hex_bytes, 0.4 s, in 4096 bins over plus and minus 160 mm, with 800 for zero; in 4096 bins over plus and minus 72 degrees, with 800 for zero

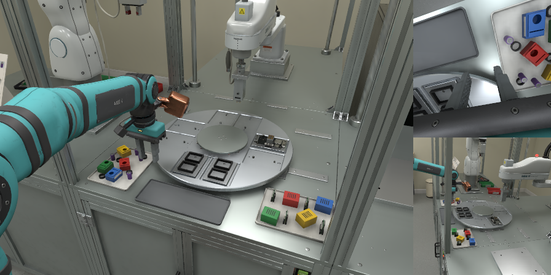R -180 557 764, 1 100 0, -91 1 41, 39. Base. Camera 647, 0 54 84, 100 0 0

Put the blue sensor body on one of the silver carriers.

99CBA38A480380681FA59800800800
